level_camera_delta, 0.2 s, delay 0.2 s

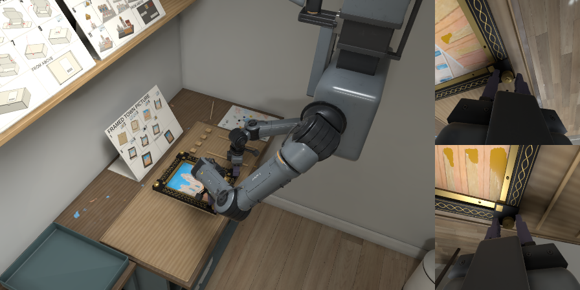R 113 1311 1252, 0 100 0, 1 0 100, 36. L 11 1312 1037, 0 100 0, 55 0 -84, 36. Base. Camera 1370, 1 68 74, 100 -2 0

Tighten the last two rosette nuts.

R500500500500399500500 L500500501500399500500 B500500500
